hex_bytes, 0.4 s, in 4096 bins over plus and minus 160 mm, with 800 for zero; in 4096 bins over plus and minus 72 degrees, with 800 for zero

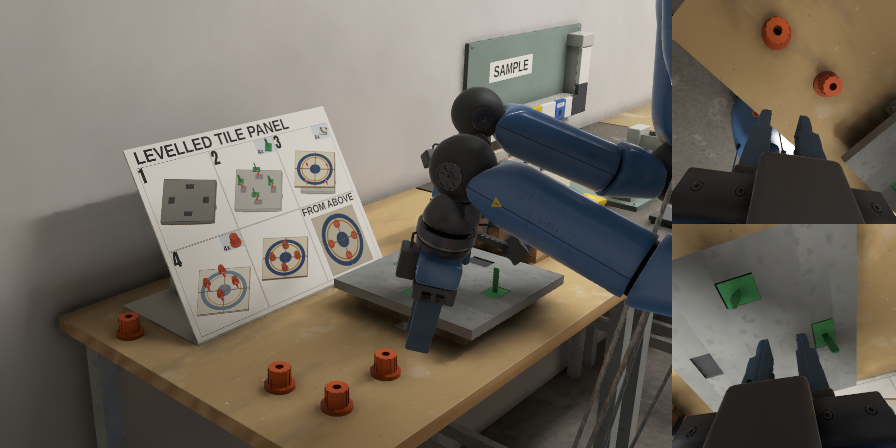R 179 481 1168, -11 99 0, -73 -8 -67, 28. L 102 476 911, -17 98 12, 12 -10 99, 28. Base. Camera 579, 0 34 94, 100 0 0

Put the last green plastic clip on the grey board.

68F6AC7E37F58158E4BCE800800800800800800B47800800800
